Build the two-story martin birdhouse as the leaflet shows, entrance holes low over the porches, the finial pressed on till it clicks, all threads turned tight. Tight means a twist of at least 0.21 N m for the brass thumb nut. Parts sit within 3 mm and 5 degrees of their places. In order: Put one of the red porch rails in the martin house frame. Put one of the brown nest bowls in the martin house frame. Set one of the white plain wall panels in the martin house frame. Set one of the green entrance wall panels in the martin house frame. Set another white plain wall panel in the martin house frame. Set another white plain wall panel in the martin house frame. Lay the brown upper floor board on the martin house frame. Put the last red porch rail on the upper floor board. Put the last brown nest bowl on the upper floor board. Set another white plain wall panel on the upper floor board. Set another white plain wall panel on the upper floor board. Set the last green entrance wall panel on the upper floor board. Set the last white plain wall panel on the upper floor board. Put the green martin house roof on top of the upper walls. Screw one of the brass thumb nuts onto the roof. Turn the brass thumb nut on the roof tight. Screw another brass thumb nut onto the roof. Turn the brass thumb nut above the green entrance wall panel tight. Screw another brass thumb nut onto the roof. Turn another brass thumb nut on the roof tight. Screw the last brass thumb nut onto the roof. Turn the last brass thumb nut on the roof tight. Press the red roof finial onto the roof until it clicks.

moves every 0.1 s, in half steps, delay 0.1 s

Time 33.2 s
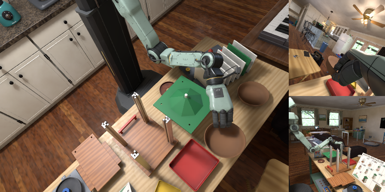C558 R550677317512588454494455411000t521546648i529567651m506564649r483567645e487677427

R421408471490482500500
R419410478490482500500
R415412482490482500500t500522492r501497499
R409418488490484502500
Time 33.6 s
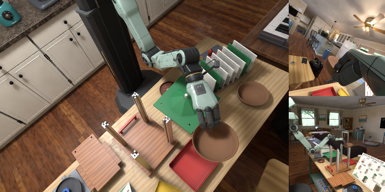C558 R532657312519585450507448415000t521546648i529567651m506564649r483567645e478678422

R406420492490484502500
R402426496488484501500
R396436501488484501500
R388446509488484501500
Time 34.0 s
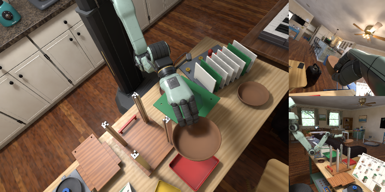C558 R511640310524580446518441421000t521546649i529567651m506564649r484568645e468678415

R385460515488484501500
R385478523490484500500
R387494529490484498500
R389514535490484498500
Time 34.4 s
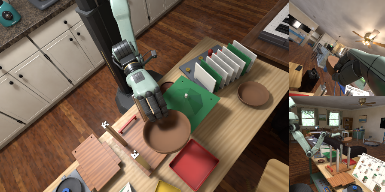C558 R486632314531576442528435430000t521546649i529567651m506564649r484568645e453679414

R394536539492484500500
R404560540496482502500
R416580538500480502500
R433598529502478504500
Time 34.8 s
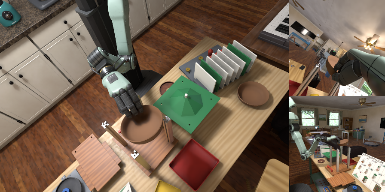C558 R462643324539572443539431439000t521546649i529567651m506564649r484568645e437686429

R451612520506478506500
R466620511510478510500
R476622505513476511500
R482622499515478513500
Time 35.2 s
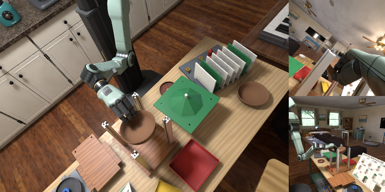C558 R454669327543578454553437444000t521546649i529567651m506564649r484568645e435689436

R486622495515480515500
R492616492515480517500
R494610490515482517500
R494594492513484515500
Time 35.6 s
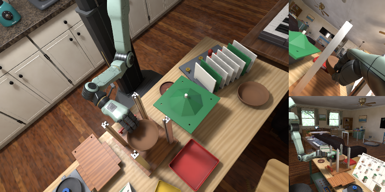C558 R452695326539587469569450447000t521546649i529566651m506564649r484568645e434687432

R496574494509488514500
R498548496504492510500
R498528498504496506500
hold
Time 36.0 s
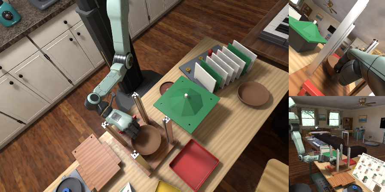C558 R451708326535591477576458450000t521546649i529566651m506564649r484568645e433686429

R500502500t500521492i498484493r500495498
hold
hold
R500498500
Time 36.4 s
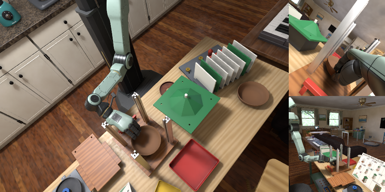C558 R451708325534591477576458450000t521546649i528566651m506564649r484567645e433686429

hold
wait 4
R500506500
R500512500
R500514502
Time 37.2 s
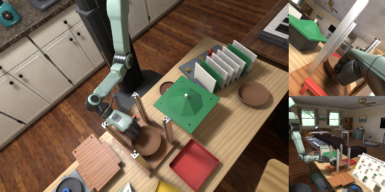C558 R451709325534591477576459449000t521546649i528566651m506564649r484567645e433686429

R500514502498500500500
R500514500
R500512500
hold
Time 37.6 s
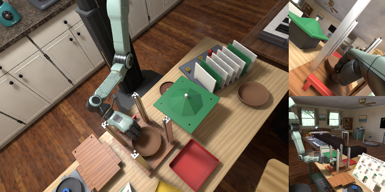C558 R451713325534591476576458450000t521546649i528566651m506564649r484567645e433686430

hold
hold
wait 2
Rt499511496i499492497m500499499r500498499
Rt499500500i500499500m500499500r500499500
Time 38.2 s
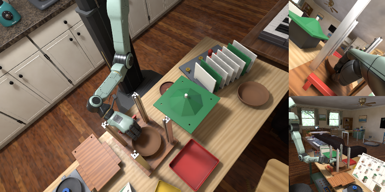C558 R451713325534591476576458450000t521546649i528566651m506564649r484567645e433686430

Rt500499500i500501500m500501500r500501500
hold
Rt500499500i500500499m500502500r500502500
Ri500501500r500502500
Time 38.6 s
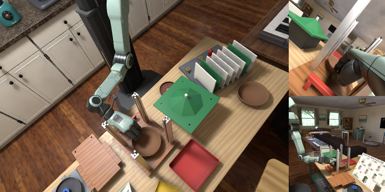C558 R450713325534591476576458450004t521544649i528569651m506565649r484568645e433686430

Rt500495500i500505500m500505500r500505500
Rt499491499i500509499m500509500r500508500
Rm500509500
Rt499496500i500504500
hold
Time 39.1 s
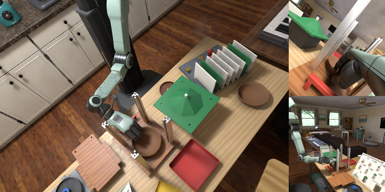C558 R451713325534591476576458450021t520536648i528577650m506574649r484576645e433686430

Ri500499500
Rt500501500m499501501
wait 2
R498490502t500503500i500497500m500497500r500496500
R496476504i500499500m500499500
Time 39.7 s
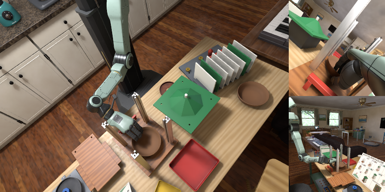C558 R451713326534591476576458450021t519536649i528576650m505576650r484577645e433686430

R492458504t501509498i499495499m500497499
R492442506t500501500i500498500m500498500
R498432504498496500500t500504499i500498499m500498499
R506428500498494500500t501510497i500495498m500496499
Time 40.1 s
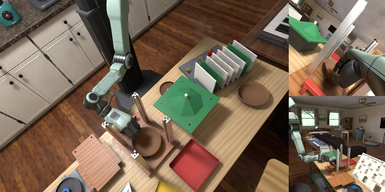C558 R449702327534591476576458450012t520541648i527572649m505573650r484573645e432686428

R518418497496490500500t500499500i500501500m500499500
R528406499494488500500t500504499i500497500m500498500
R534394496494484500500t501509497i500494499m501497499
R542388496494480498500t499495502i500502501m500501501
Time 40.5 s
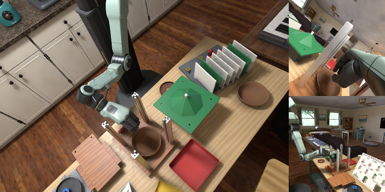C558 R454683326536590475580457458006t520546647i527570649m505571649r484573645e431682420

R552388498496476498500i500504502m500502501
R560392499496472498500t499490503i500505502
R572400501498470498500
R584412506500468498500
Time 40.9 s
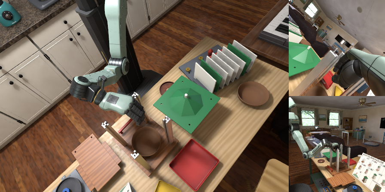C558 R466658326541589479586455476013t519541649i527572650m505572650r484573645e432672405

R595428518500470498500
R603446527498472498500
R610464537498474500500
R612478543498478502500
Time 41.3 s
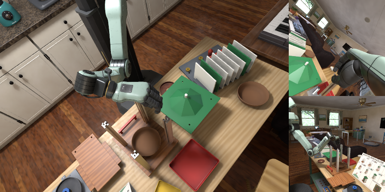C558 R488644331544589488589455496013t520540649i527572650m505572650r484573645e442666396

R614490547498480502500
R614500551496482502500
R612510553498484504500
R611516555498486506500
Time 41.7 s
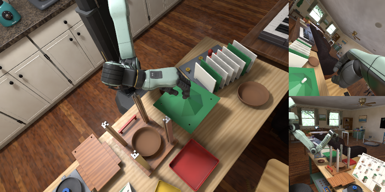C558 R513643342543590492590458510013t520540649i527572650m505572650r484573645e456666397

R609520557498486508500
R607524559498486508500
R607526563498488510500
R605528565498488510500
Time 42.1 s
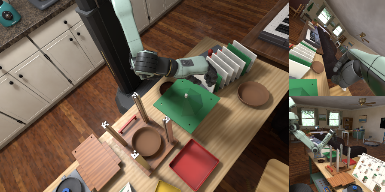C558 R537648355537593496591464520013t520540649i527572650m505572650r484573645e471668402

R601530568498488510500
R599532572498488510500
R595532576498488510500
R594532578496488510500
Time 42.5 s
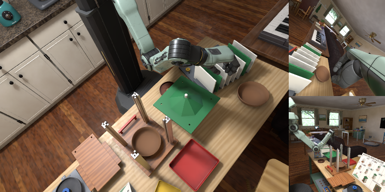C558 R559654371529596498592473529013t520540649i527572650m505572650r484573645e484668410

R590534580497490512500
R586534584499490512500
R582536586498490510500
R580538591496490510500
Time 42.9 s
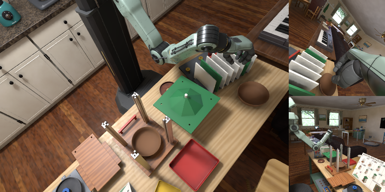C558 R578662389520598498591482537013t520540649i527572650m505572650r484573645e496668420

R574540593496490510500
R570542595496490510500
R564544595496490510500
R558544594496492508500
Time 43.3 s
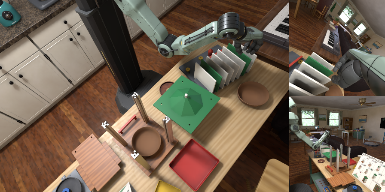C558 R592670408512599497589491544013t520540649i527572650m505572650r484573645e503668428

R548538582496492508500
R537532566496494506500
R524520545498496502500
R511512526500498502500
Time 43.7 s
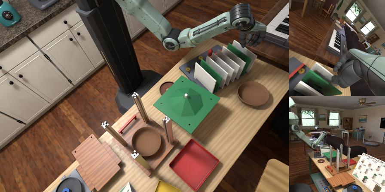C558 R603679427505600494587499550013t520540649i527572650m505572650r484573645e510667439

R505506512
hold
hold
hold
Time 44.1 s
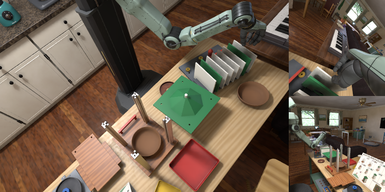C558 R604681429504600495587499550013t520540649i527572650m505572650r484573645e510667440

hold
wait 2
R498510498
R498522496500500498500
R498534496
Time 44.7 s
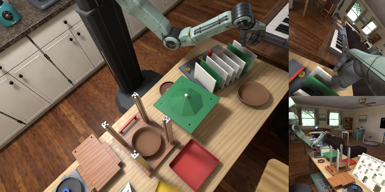C558 R604682429504600495587499550013t520540649i527572650m505572650r484573645e509668440

R500540498
R502536500
R502526502
R500514502
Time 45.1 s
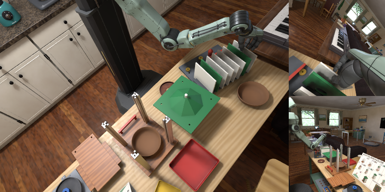C558 R604690429505600495587499550013t520540649i527572650m505572650r484573645e506671441

hold
hold
Rt500509499i500494499m500493498r500495500
hold
Ri500493499m500493498r500494500
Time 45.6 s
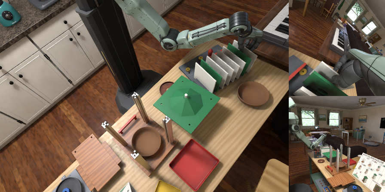C558 R604691429505600495587498550006t520544648i527569650m505569649r484570646e506671442

Rt501505499i500493498m501493498
Rt501508499i500492498m501493498
Rt501512498i499491497m501493498
Rt501515497i499491497m500492497
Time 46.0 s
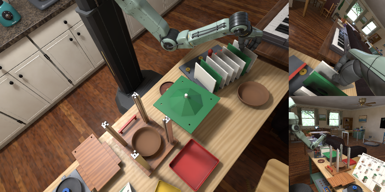C558 R604691429505600495587498550002t520544649i528565650m506565649r483566646e506671442

Rt502520494i499490496m500491496
Rt501518494m500491495
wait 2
R502490500
R502478500
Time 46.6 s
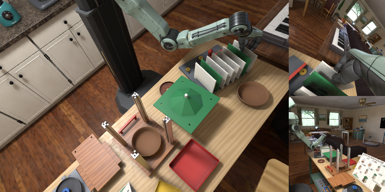C558 R604691429505600495587499550001t519545650i527565650m505565649r483566646e506671442

R500462500
R498452500
R500456500
R500470500
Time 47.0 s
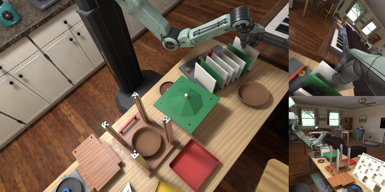C558 R604682429505600495587498550000t519545650i527565650m505564649r484566646e509668440

R500486500
hold
hold
hold
R500496500
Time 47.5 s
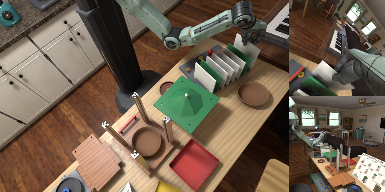C558 R604679429505600495587498550000t519545650i527565650m505564649r484566646e510667440

R500488500e502486500
R500476500e500476500
R500468500e500468500
R500462500e500462500
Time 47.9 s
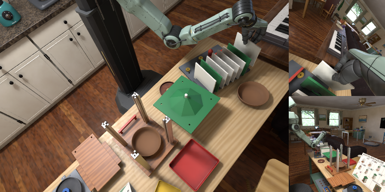C558 R605676429505600495587498550000t519545650i527565650m505564649r484566646e510663440

R500456500e502456500
R500448500e504454500
R500450500e504456500
R500456500e502458500
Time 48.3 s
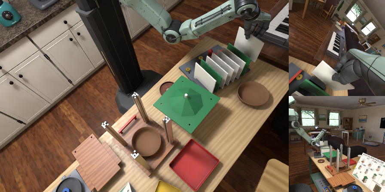C558 R605665429505600495587498550000t519545650i527565650m505564649r484566646e511653440

R498462500e500460500
R500460500e500460500
R500458500e500460500
R500460500e500460500
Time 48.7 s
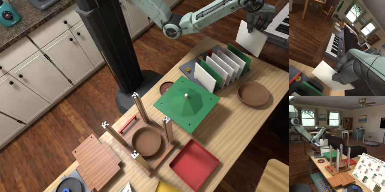C558 R605656429505600495587498550000t519545650i527565650m505564649r484566646e511644440

R498460500e500460500
R500460500e500460500
R500460500e500460500
R500460500e500460500
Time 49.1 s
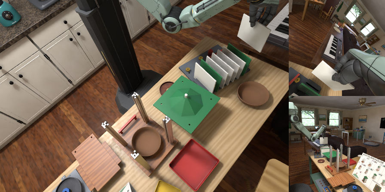C558 R605647429505600495587498550000t519545650i527565650m505564649r484566646e511635440

R500460500e500460500
R500458500e502458500
R500460500e500460500
R498458500e500460500
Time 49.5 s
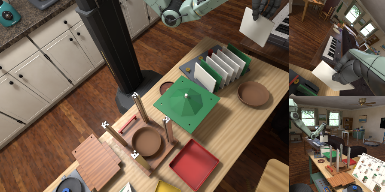C558 R605638429505600495587498550000t519545650i527565650m505564649r484566646e511626440

R498462500e500460500
R500462500e500460500
R500462500e500460500
R500458500e502458500
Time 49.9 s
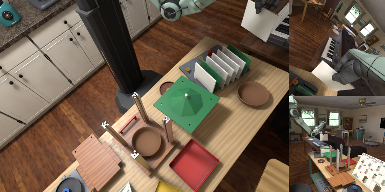C558 R604630429505600495587498550000t519545650i527565650m505564649r484566646e510617440

R500456500e502458500
R500458500e500460500
R500460500e500460500
R500460500e500460500
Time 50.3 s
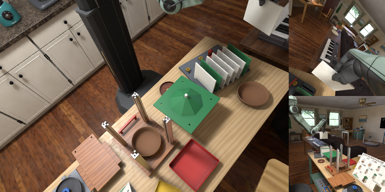C558 R605621429505600495587498550000t519545650i527565650m505564649r484566646e511608440

R500462500e500460500
R498468500e496462502
R498476500e496470502
R500486500e498482500
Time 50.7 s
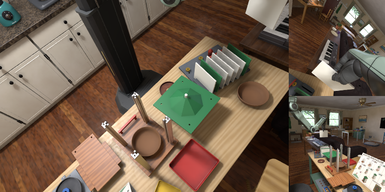C558 R605614429505600495587498550000t519545650i527565650m505564649r484566646e510602440

R500494500
hold
hold
hold
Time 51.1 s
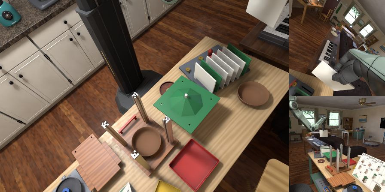C558 R604612429505600495587498550000t519545650i527565650m505564649r484566646e510600440

R500496498
R498490492500502500500
R497484482498504500500
R494482460498508500500
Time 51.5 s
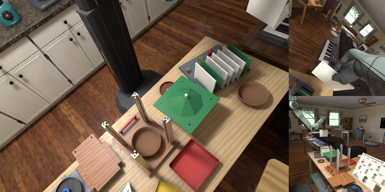C558 R604611428505600494587499549000t520545650i527565650m505564649r484566646e510599439

R487484435500512500500
R480486409500518498500
R473488391498520498500
R467490385498522498500
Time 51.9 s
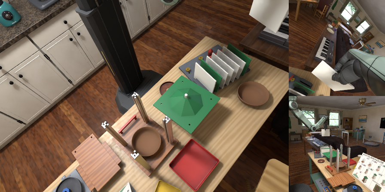C558 R601608412505600493592498539000t520545650i527565650m505564649r484566646e508597431

R463492386498524498500
R457494386496524498500
R453494386496524498500
R447494390498522498500
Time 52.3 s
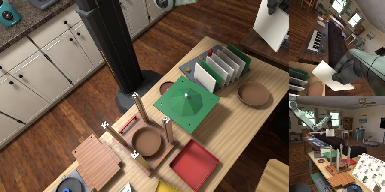C558 R593606386505599491597497522000t520545650i527565650m505564649r484566646e503596421

R443492392498522498500
R439494395496524498500
R435494397496524498500
R432494401496522500500
